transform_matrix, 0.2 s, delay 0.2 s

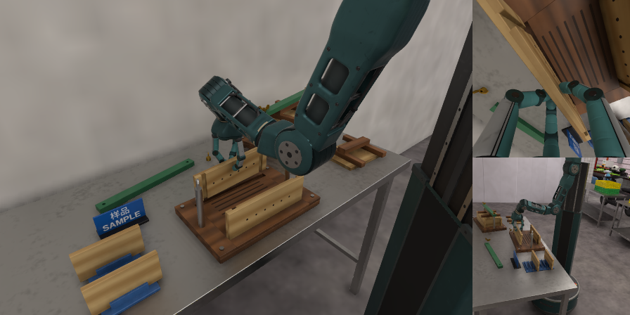R 328 -323 117, 0 0 -100, 31 95 0, 7, tips 0 -6 146, 20 12 152, -6 3 150. Base. Camera 247 418 573, 7 -86 -51, -100 -8 -2
matrix: -0.950 0.314 0.003 0.328 0.314 0.950 0.002 -0.323 -0.002 0.003 -1.000 0.117; gripper: 0.007; thumb: 0.000 -0.006 0.146; index: 0.020 0.012 0.152; middle: -0.006 0.003 0.150
base: 0.000 0.000 0.000

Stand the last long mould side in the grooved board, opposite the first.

matrix: -0.944 0.331 -0.007 0.330 0.330 0.941 0.072 -0.323 0.030 0.065 -0.997 0.109; gripper: 0.022; thumb: 0.000 0.009 0.136; index: -0.018 -0.011 0.124; middle: 0.025 -0.014 0.121
